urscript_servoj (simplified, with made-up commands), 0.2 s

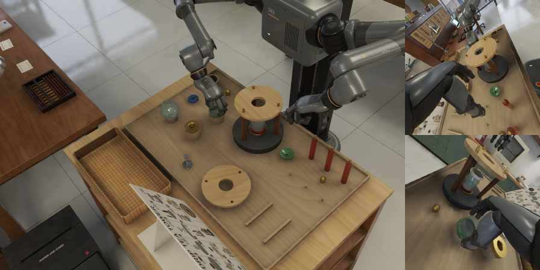R joints 81 56 -75 113 105 -48 -22, 496 30 80, 0 2 -100, -1 100 2, 63, tips 17 7 123, 27 86 125, 6 86 124, -13 40 67. L joints 76 129 -66 118 146 -71 -55, 400 397 229, 0 0 -100, -50 87 0, 76, tips 16 0 124, 28 -93 125, 6 -93 125, -13 -41 66. Torso joints 544. Base. Camera 1092 943 1173, -33 -57 -75, -81 58 -9
right: servoj([1.4082, 0.9705, -1.3167, 1.9752, 1.8364, -0.8398, -0.3915])
right: rq_move(89)
right: set_thumb([0.017, 0.007, 0.123])
right: set_index([0.027, 0.086, 0.125])
right: set_middle([0.006, 0.086, 0.124])
right: set_ring([-0.013, 0.040, 0.067])
left: servoj([1.3193, 2.2577, -1.1496, 2.0670, 2.5556, -1.2381, -0.9540])
left: rq_move(52)
left: set_thumb([0.016, 0.000, 0.124])
left: set_index([0.028, -0.093, 0.125])
left: set_middle([0.006, -0.093, 0.125])
left: set_ring([-0.013, -0.041, 0.066])
set_torso([0.544])
set_base([0.000, 0.000, 0.0000])

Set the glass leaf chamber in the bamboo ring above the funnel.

right: rq_move(112)
right: set_thumb([0.017, 0.012, 0.123])
right: set_index([0.027, 0.081, 0.125])
right: set_middle([0.006, 0.081, 0.124])
left: set_index([0.028, -0.094, 0.125])
